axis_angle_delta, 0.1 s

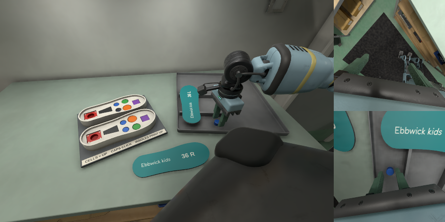R 331 -440 32, -1 0 -100, 88 -48 -1, 33. L 359 480 320, 0 0 -100, 0 -100 0, 110. Base. Head -41 44. Camera 187 -55 423, 54 -48 -69, -66 -75 0

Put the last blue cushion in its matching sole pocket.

right position: 0.0 0.0 -0.5
left position: 0.0 0.0 0.0
